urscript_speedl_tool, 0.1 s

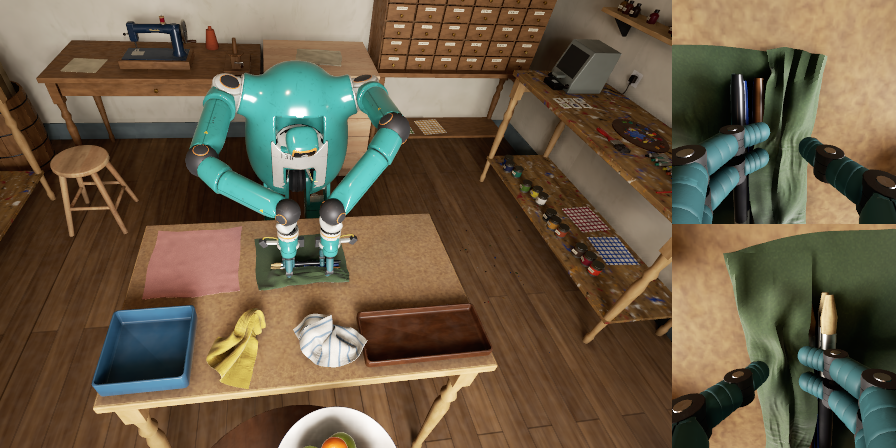R -80 952 789, 0 100 0, -12 0 99, 23, tips 0 -20 146, 12 19 147, -12 19 147. L 37 954 803, -2 100 0, 14 0 -99, 23, tips 0 20 145, 12 -19 146, -12 -19 147. Base. Camera 1000, 5 69 72, 100 -7 0

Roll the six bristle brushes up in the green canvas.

speedl(in_tool([-0.007, 0.005, 0.029, 0.00, 0.00, 0.00]), a=5) # right
rq_move(203) # right
set_thumb([0.000, 0.000, 0.000]) # right
set_index([0.000, 0.000, 0.000]) # right
set_middle([0.000, 0.000, 0.000]) # right
speedl(in_tool([-0.004, -0.004, 0.030, 0.00, 0.00, 0.00]), a=5) # left
rq_move(203) # left
set_thumb([0.000, 0.000, 0.000]) # left
set_index([0.000, 0.000, 0.000]) # left
set_middle([0.000, 0.000, 0.000]) # left
set_base([0.000, 0.000, 0.00])
